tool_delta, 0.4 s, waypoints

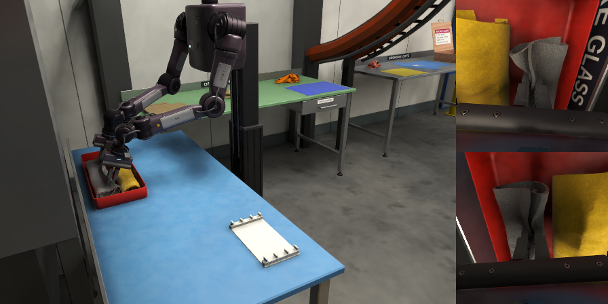R -587 637 1446, -35 92 -17, 82 39 41, 7. L -487 637 1247, -35 92 -17, -82 -39 -41, 7. Base. Camera 677, -1 39 92, 100 3 0

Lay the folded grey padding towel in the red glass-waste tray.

R501500499500500500499 L500499500500500500499 B500500500
